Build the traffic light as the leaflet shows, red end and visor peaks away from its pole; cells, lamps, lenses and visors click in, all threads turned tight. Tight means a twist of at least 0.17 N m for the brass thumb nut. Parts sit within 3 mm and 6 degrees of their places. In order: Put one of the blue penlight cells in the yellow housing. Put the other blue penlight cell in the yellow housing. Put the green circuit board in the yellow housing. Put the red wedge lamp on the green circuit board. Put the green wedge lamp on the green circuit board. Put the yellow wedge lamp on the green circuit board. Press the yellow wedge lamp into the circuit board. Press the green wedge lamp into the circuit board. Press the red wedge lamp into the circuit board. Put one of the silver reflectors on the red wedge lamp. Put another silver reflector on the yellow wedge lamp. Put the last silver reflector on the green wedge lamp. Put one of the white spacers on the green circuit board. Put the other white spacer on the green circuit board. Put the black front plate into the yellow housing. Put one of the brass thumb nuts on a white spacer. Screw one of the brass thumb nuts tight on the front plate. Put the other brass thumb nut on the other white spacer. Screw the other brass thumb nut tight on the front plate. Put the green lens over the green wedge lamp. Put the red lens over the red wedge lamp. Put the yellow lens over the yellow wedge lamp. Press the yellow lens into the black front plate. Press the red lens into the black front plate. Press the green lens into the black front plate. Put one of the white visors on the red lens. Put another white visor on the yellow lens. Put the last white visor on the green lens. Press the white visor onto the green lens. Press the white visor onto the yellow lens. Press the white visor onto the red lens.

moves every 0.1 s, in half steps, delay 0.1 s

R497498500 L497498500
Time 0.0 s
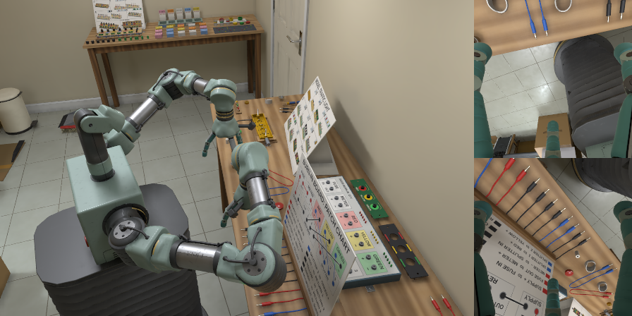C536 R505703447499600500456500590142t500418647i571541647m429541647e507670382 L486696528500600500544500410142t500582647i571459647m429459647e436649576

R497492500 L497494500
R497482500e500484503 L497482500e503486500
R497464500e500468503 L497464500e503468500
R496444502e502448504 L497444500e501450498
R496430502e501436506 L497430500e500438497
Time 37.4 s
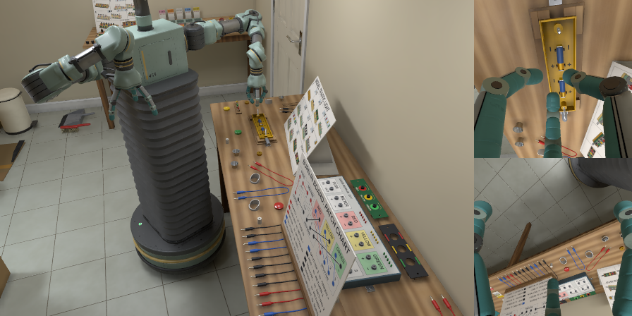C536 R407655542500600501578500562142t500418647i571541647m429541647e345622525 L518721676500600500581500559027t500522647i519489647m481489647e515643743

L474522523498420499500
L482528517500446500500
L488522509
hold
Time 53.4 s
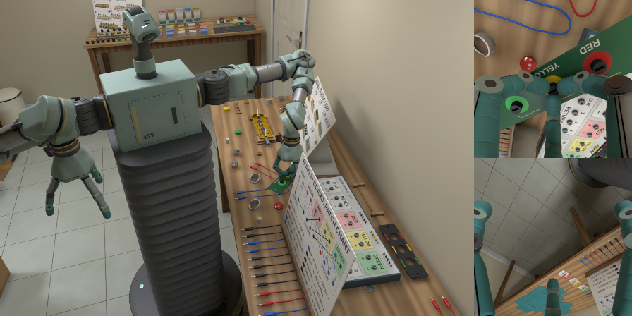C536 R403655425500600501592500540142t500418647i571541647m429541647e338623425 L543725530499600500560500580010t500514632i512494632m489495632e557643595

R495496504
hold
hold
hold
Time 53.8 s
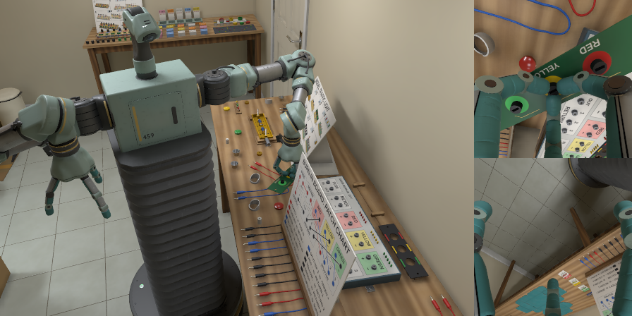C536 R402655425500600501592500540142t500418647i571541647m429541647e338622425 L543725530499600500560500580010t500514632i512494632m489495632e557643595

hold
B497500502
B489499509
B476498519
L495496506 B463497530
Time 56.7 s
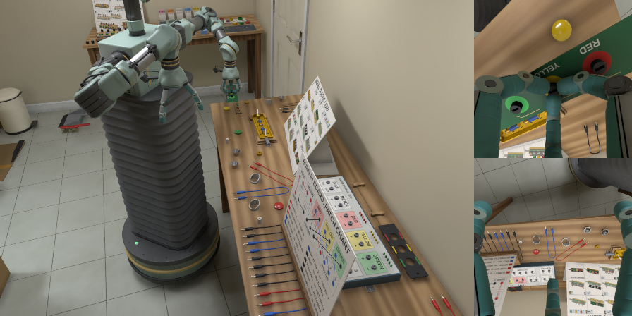C536 R447655543499600500544500590142t500418647i571541647m429541647e394622498 L486725714500600500494500600010t500514632i512494632m489495632e456643768

B484534532
B490522521
B496510510
Li496503497
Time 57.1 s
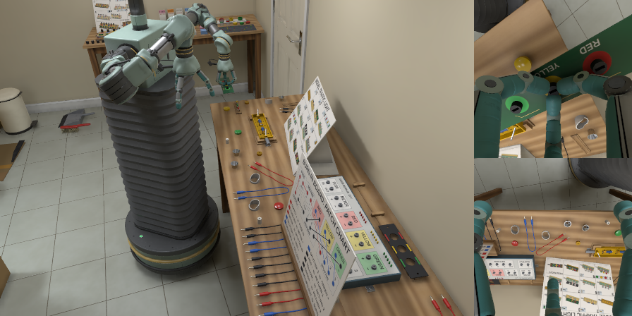C536 R454654563500600500537500593142t500418647i571541647m429541647e407623515 L479725736500600500485500599010t500514632i512494632m489495632e444643790

hold
hold
hold
hold
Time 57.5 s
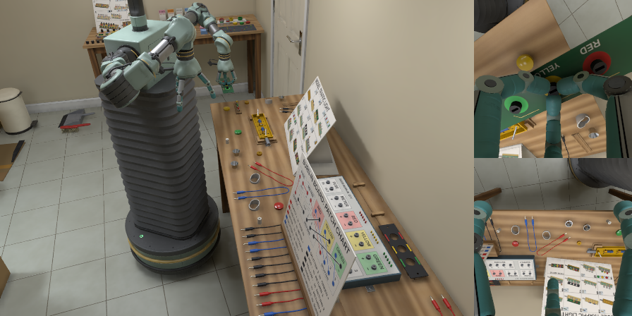C536 R455655560499600501537499593142t500418647i571541647m429541647e408623515 L480725734500600501486499599009t500514632i512494632m489495632e444643790

hold
hold
hold
hold
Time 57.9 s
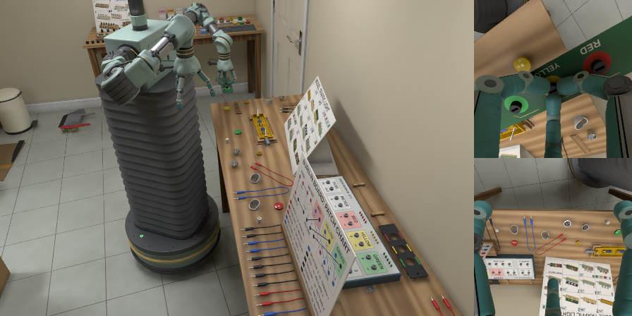C536 R454655562500600500537500593142t500418647i571541647m429541647e409622516 L479725735500600500485500599010t500514632i512494632m489495632e443643791

hold
hold
hold
L509500485
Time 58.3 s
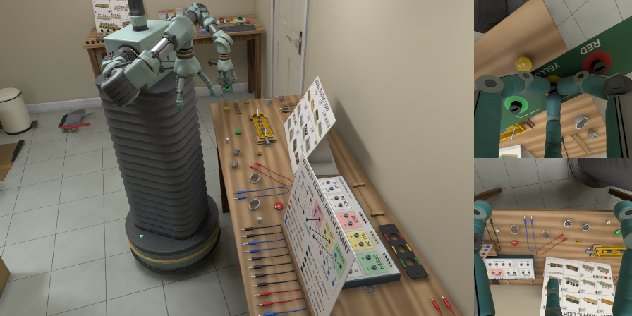C536 R454655561500600500537500593142t500418647i571541647m429541647e409622515 L479725735500600500485500599010t500514632i512494632m489495632e443643791

L524502466
L547504435
L564506413
L578508396
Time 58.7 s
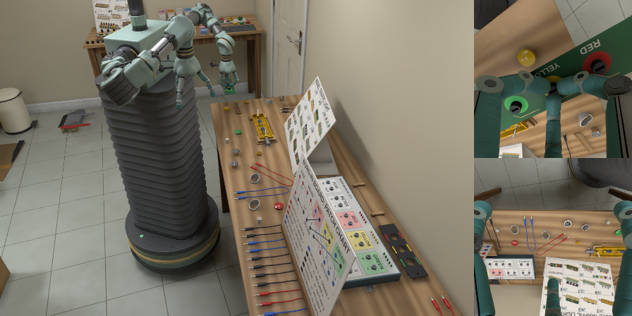C536 R454655561500600500537500593142t500418647i571541647m429541647e409622515 L483726730500600500485500599010t500514632i512494632m489495632e450643789

L582510387
L583510382
L583510382e639502395
L584508381e628504386
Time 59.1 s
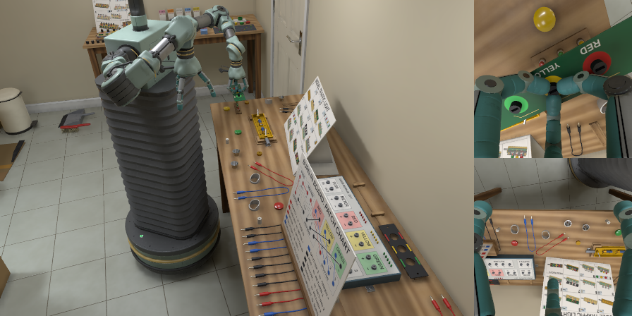C536 R455655561499600500537500593142t500418647i571541647m429541647e409622515 L496728713500600501485499599009t500514632i512494632m489495632e472644777

L586508382
L587508380
L586510382
L586510382
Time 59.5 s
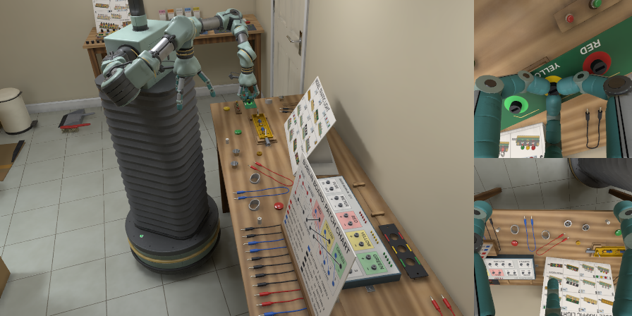C536 R454655561500600500537500593142t500418647i571541647m429541647e409622515 L510729695500600501485499599009t500514632i512494632m489495632e491645761

L585510383
L583510385e565512373
L580508390
L568508406
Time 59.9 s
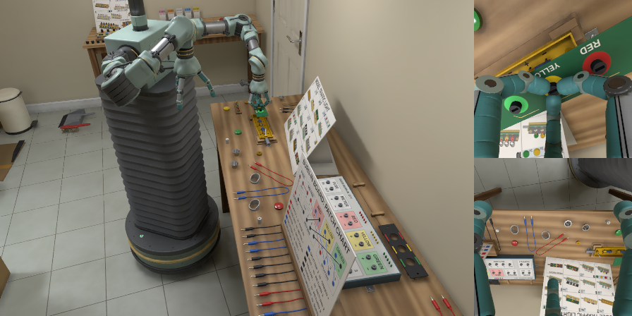C536 R454655561500600500537500593142t500418647i571541647m429541647e409622515 L523732678500600501485499599009t500514632i512494632m489495632e502648743

L553504427
L533502454
hold
Li495501497
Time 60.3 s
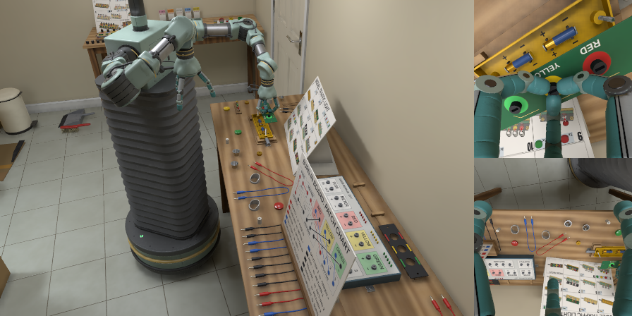C536 R454655561500600500537500593142t500418647i571541647m429541647e408622515 L531733666500600501485499599009t500514632i512494632m489495632e508649729

hold
hold
hold
L484504495503500500500
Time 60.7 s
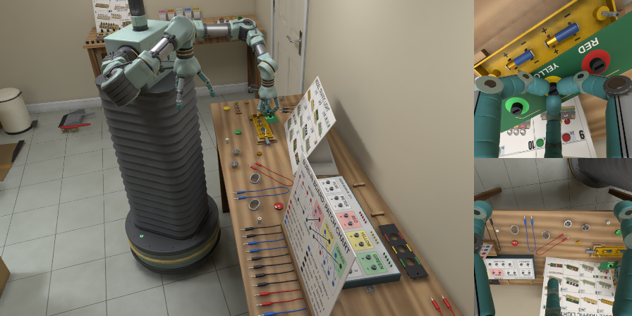C536 R454655561500600500537500593142t500418647i571541647m429541647e408622515 L532733666500600500485500599009t500514632i511493632m489495632e508649728

L469510488507502500500
L455516483510502500500
L453518482511504499500
L464520488508502499500
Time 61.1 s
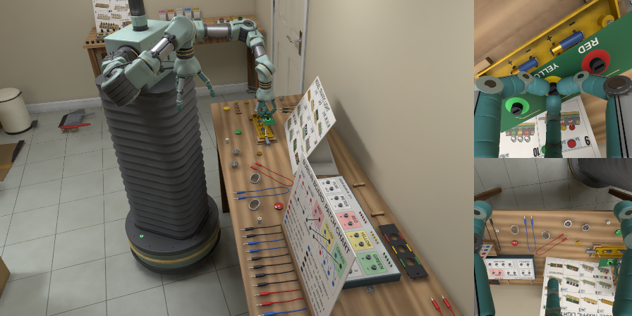C536 R454655561500600500537500593142t500418647i571541647m429541647e408622515 L528735664500600503486497599009t500514632i511493632m489495632e508649726

L478522493506502499500
L490524497
L496524499i496503497
L497518500
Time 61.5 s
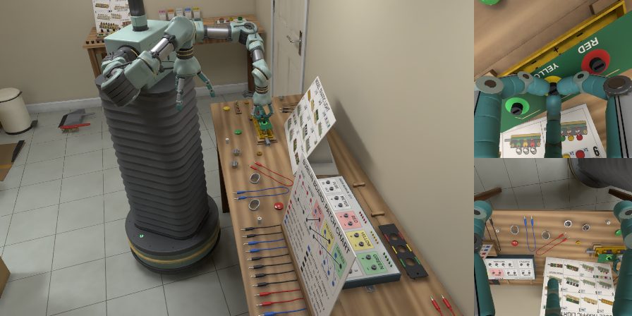C536 R454655561500600500537500593142t500418647i571541647m429541647e408622515 L524738663500600507487493599009t500514632i511493632m489495632e509651722

hold
L498508503
hold
hold
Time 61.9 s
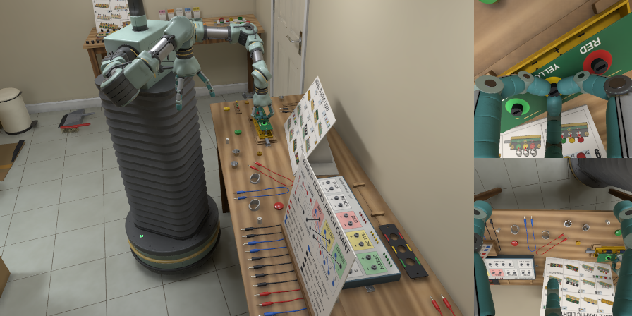C536 R454655561500600500537500593142t500418647i571541647m429541647e409622515 L524739662501600506487494599009t500514632i511494630m489496631e509652722

L498504503
L497500500i497502499m503500500
L498500499
L498500496
L498500499
L498500503
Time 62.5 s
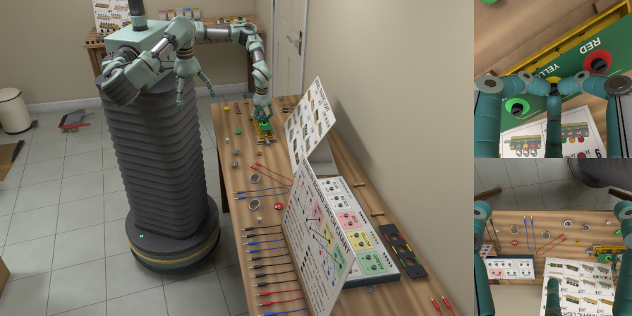C536 R454655561500600500537500593142t500418647i571541647m429541647e409622515 L525739662500600507487493599009t500514632i511495631m489496632e509652722

L498500506
L497500508
L497500510
L496502512
L497502508
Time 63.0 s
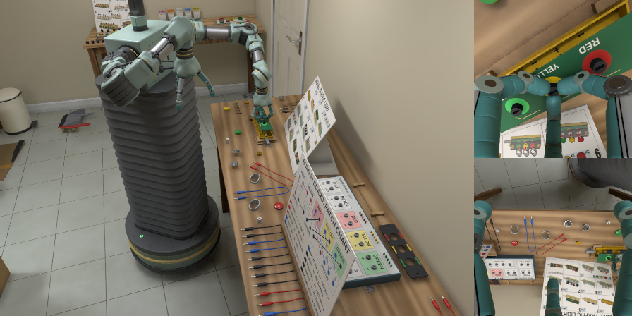C536 R454655561500600500537500593142t500418647i571541647m429541647e408622515 L525739662500600507487494599009t500514632i511494631m489495632e509652722

L498502503
L497506500
L498508499
hold
L497508500
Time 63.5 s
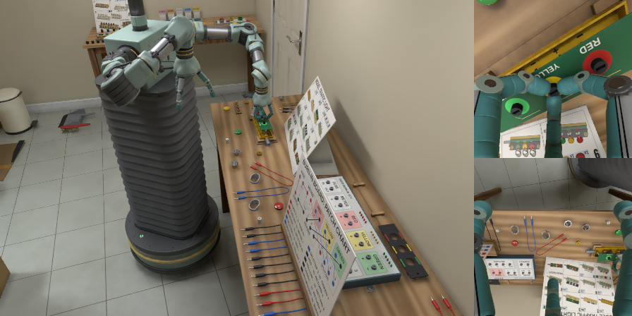C536 R454655561500600500537500593142t500418647i571541647m429541647e408622515 L524739663501600507487494599009t500514632i511495631m489495632e509652722

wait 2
L499504502
L500500500
Lt500496498i498501499
L502500501
L500500503
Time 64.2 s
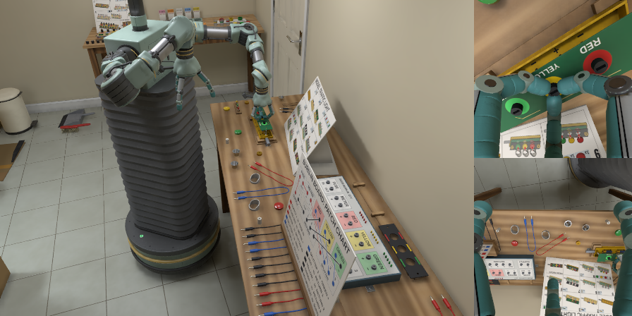C536 R454655561500600500537500593142t500418647i571541647m429541647e409622515 L525739663500600507487494599009t500514632i511495631m489495632e509652722

L498498506t500497498i497502499
L495496506i498501499m502501499
L494496505t500498499
L492496504i498502499
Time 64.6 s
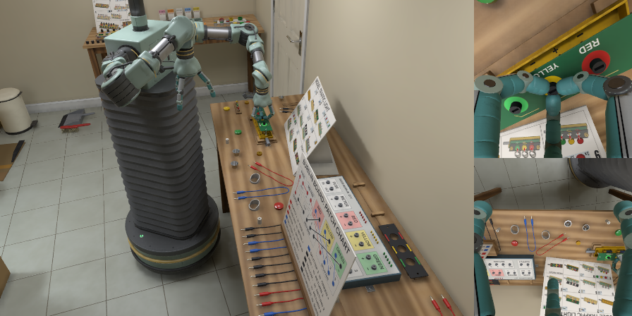C536 R454655561500600500537500593142t500418647i571541647m429541647e408622515 L525739663500600507487493599010t500513632i512494632m489494633e509653722

L493496500
hold
L496498495
L498498496
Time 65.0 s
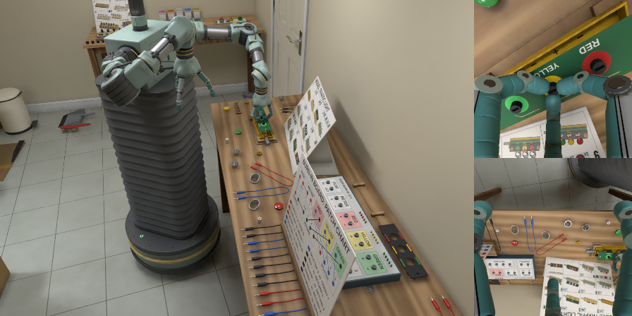C536 R454655561500600500537500593142t500418647i571541647m429541647e408622515 L524739663500600507487493599010t500513632i512494632m489494633e509653722

L500498497
L502500501i497502498
L500504503
L500504503m503502498
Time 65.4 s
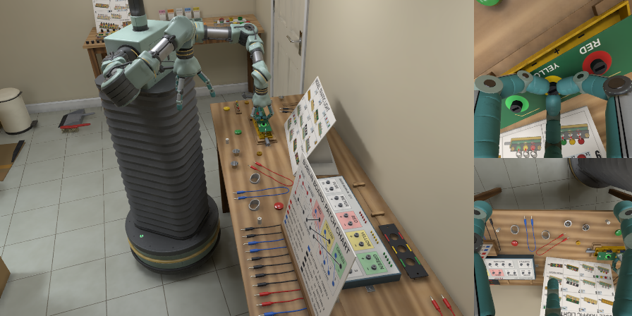C536 R454655561500600500537500593142t500418647i571541647m429541647e408622515 L524739662500600507487493599010t500514632i512494632m489494633e509653722

hold
hold
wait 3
L498498503
hold
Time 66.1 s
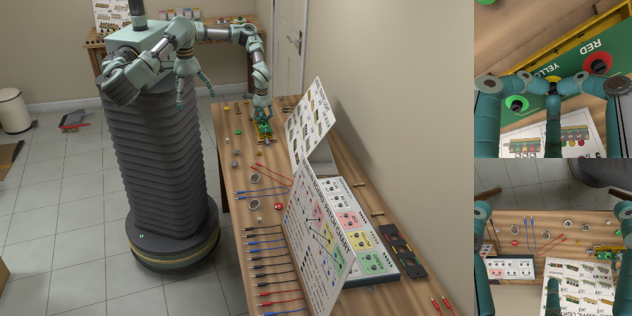C536 R454655561500600500537500593142t500418647i571541647m429541647e408622515 L524740663500600507487493599010t500514632i512494632m489494633e509653722

hold
L498512503
L496528502
L497542500
L497544500
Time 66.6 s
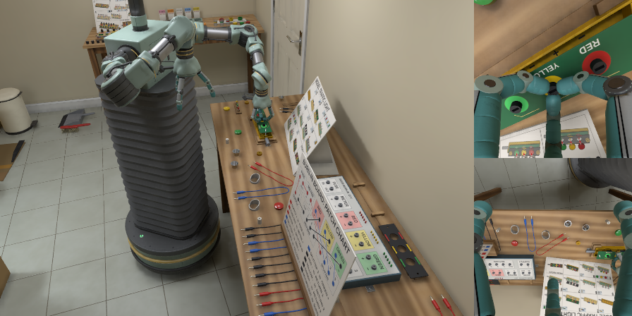C536 R454655561500600500537500593142t500418647i571541647m429541647e408622515 L524743663500600507487493599010t500514632i512494632m489494633e509654722

L498532499
L497518500
hold
hold
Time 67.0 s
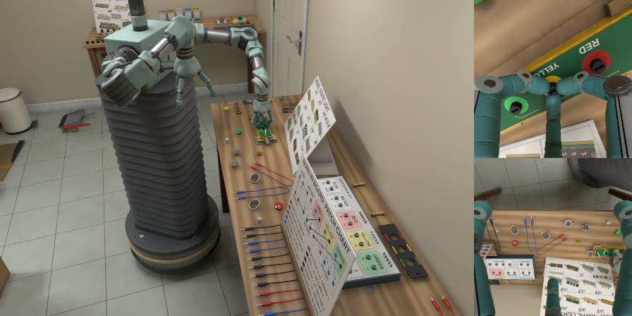C536 R454655561500600500537500593142t500418647i571541647m429541647e408622515 L524748663500600507487493599010t500514632i512494632m489495633e508658721

hold
Lt500499499i498501499m502501499
Lt500499500i500500501m501500500
Lt500502500i501499500m499499500
Lt500503500i503498500m497498500
Lt500504500i504498500m496498500
Lt500506500i506496500m492495500
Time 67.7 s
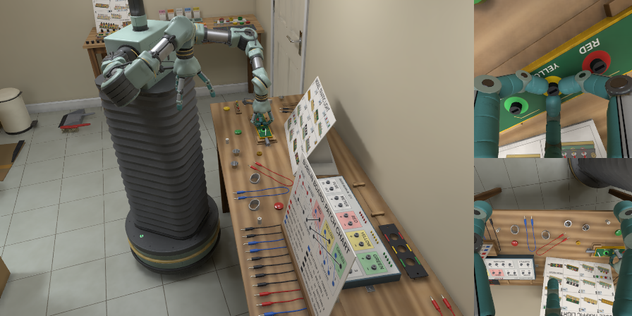C536 R454655561500600500537500593142t500418647i571541647m429541647e408622515 L524748663500600507487493599014t500516632i514493632m488494632e508658721

Li506496500m492495500
Li506496501m492495500
hold
Lm497497501
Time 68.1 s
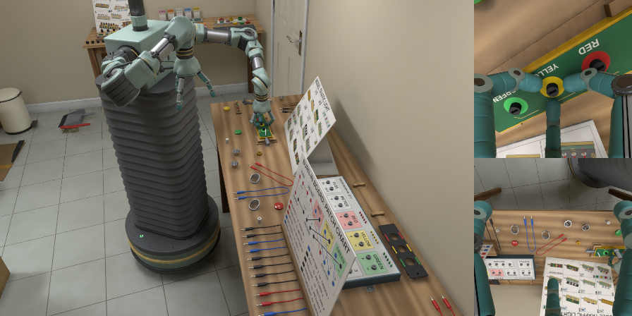C536 R454655561500600500537500593142t500418647i571541647m429541647e408622515 L524748663500600507487493599028t500521632i519489632m480489632e508658721

Lm500500501
Li502498502m502501501
hold
Lm502501501
L499490502
L499474502i501499501e504480498
L499452502499512502500m501500500
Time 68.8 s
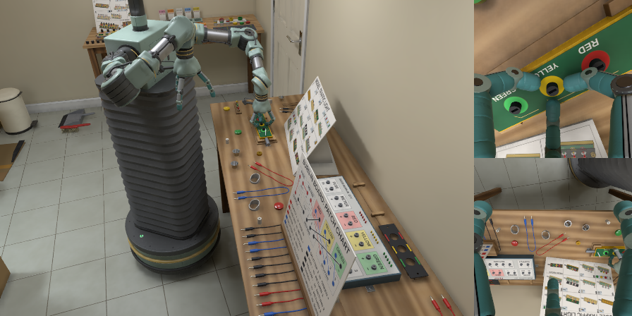C536 R454655561500600500537500593142t500418647i571541647m429541647e408622515 L524748663500600507487494599029t500522632i521488633m481489633e508658721

L499428502496532502500i498501500
L496416502493554502500i498502499
L498414503490572503500
L498424503490576503500
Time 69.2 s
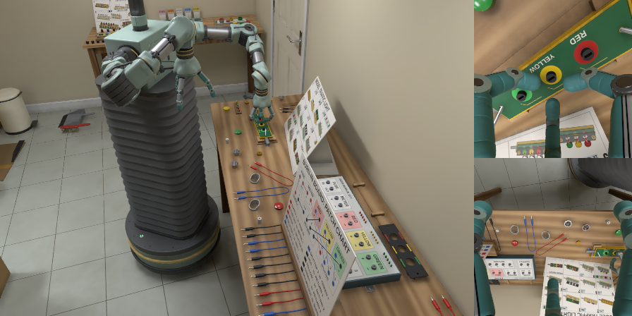C536 R454655561500600500537500593142t500418647i571541647m429541647e409622515 L524739663500600505499495600028t500522632i520488633m481489633e509652723

L498438503492568501500i499500500
L499456502494550501500i499500500
L499474502497530500500
hold
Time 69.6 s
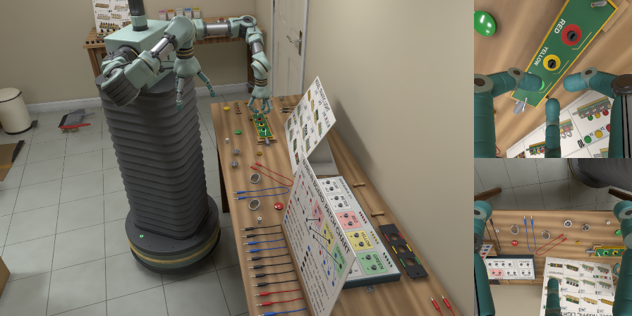C536 R454655561500600500537500593142t500418647i571541647m429541647e408622515 L524729663500600500535500594028t500522632i519489632m481489633e508645727

L497494500
hold
hold
Lt500503503i502499503m498499502
Lt500515511i513493511m487493510
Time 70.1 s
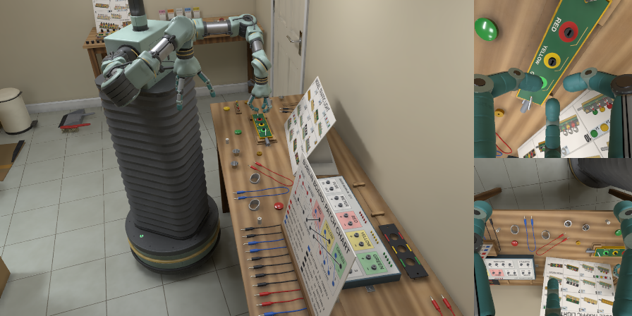C536 R454655561500600500537500593142t500418647i571541647m429541647e409622515 L524728663500600500540500591027t500521632i519489632m481489633e508643727

Lt500534516i532482516m468482516
Lt500545512i544475511m456475511
Lt500541504i538478503m461478503
Lt500528498
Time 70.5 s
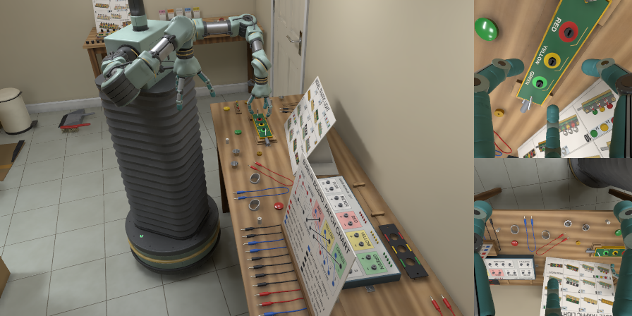C536 R454655561500600500537500593142t500418647i571541647m429541647e409622515 L524728663500600500540500591094t500554649i548472649m452472649e508643727

hold
Lt500505498i503498499
hold
L491498511t500491499i494504499m507504499
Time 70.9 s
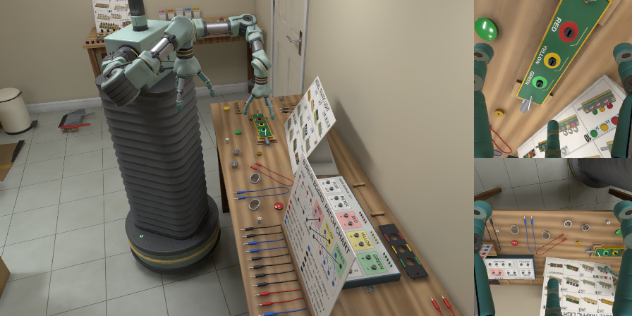C536 R454655561500600500537500593142t500418647i571541647m429541647e409622515 L524728663500600500540500591142t500582647i570460647m429459647e508643727

L480500530t500487500i490506500m510506500
L465504559t500488500i491505499m509505499
L447506588t500492500i491505499m509505499
L432508612t500495500i491505500m509505500e457500605
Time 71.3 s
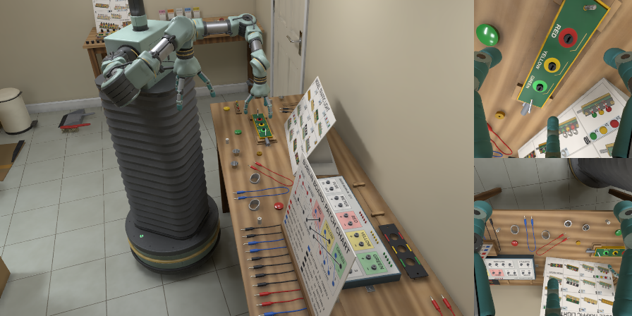C536 R454655561500600500537500593142t500418647i571541647m429541647e409622515 L522728666500600500541500591124t500569647i561465647m439465647e507644730

L424510625t500495500i490506500m510506500e445498617
L419510632t500495500i490506500m510506500e434498621
L417510633t500493500i490506500m510506500e424500621
L416512632t500492500i490506500m510506500e414500621
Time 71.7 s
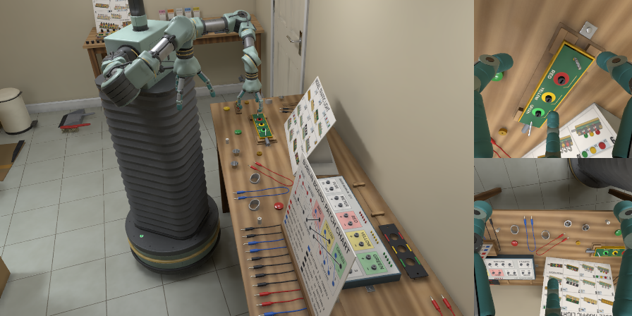C536 R454655561500600500537500593142t500418647i571541647m429541647e408622515 L512730683501600500540500591102t500562647i550472647m450471647e500643747

L418514629t500492500i490506500m510506500
L430522610t500492500i490506500m510506500
L448534581t500492500i489506500m511506500
L468536548t500492500i489506500m511506500
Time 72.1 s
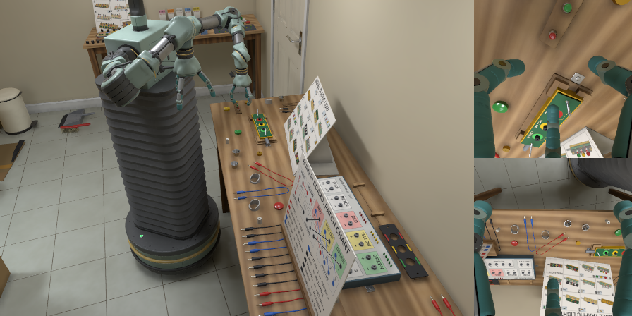C536 R454655561500600500537500593142t500418647i571541647m429541647e409622515 L500732703500600500540500591077t500553647i538478647m462478647e486644766

L483528522t500489500i489506500m511506500
Lt500488500i489506500m511506500
Lt500488500i493504500m506504500
Lt500487500i495503500m505503500
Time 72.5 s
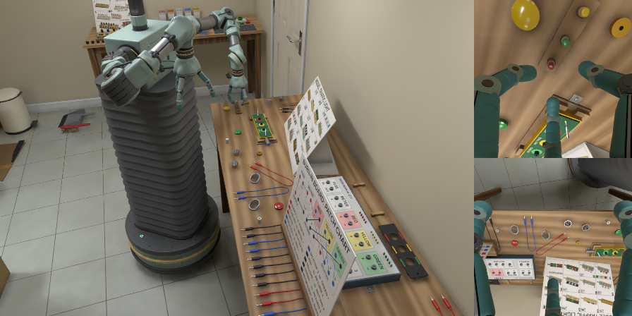C536 R454655561500600500537500593142t500418647i571541647m429541647e409622515 L496737709500600500540500591049t500540647i525486647m475486647e482646770

Lt500487500i496502500m504502500
Lt500498499i496502499m504502499
Lt500496498i492504497m508505497
L496504502t500498499i498501499m502501499
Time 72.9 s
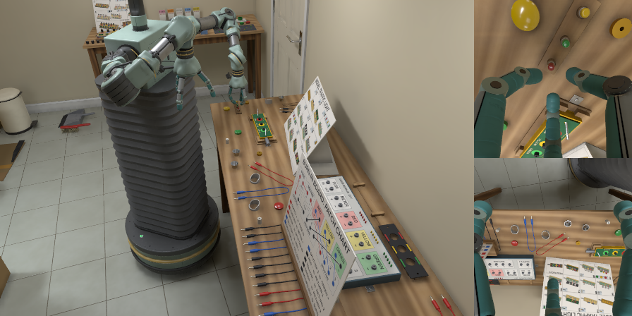C536 R454655561500600500537500593142t500418647i571541647m429541647e409622515 L496738709500600500540500591031t500526647i519489647m481489647e482646770

L492514504t500493499i496503498m504502498
L489528504t500492498i494504497m506503497
L490538503499500502500t500500501i503498501m497498501
L493542502t500502501i502498501m498499501
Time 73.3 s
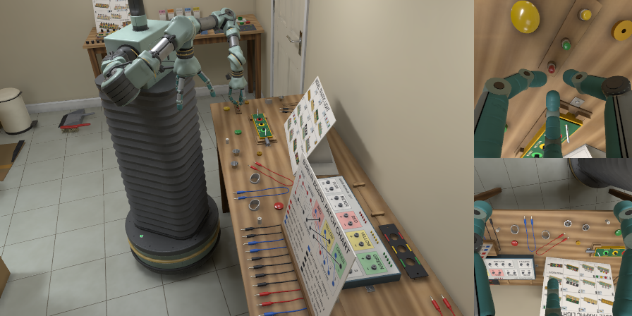C536 R454655561500600500537500593142t500418647i571541647m429541647e409622515 L496739709500600500541500591019t500521645i514492644m486492644e482647770

L497542500t500502502i506496503m494497503
L497534500
L497522500
L497510500
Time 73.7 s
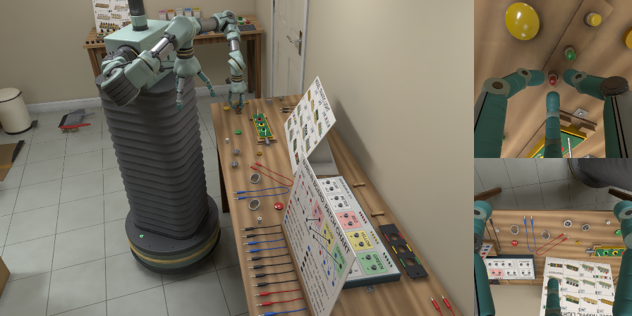C536 R454655561500600500537500593142t500418647i571541647m429541647e409622515 L495746709499600499541501591026t500522647i518489646m482490646e483650768

hold
hold
hold
Lt500495500i496503500m505502500
hold
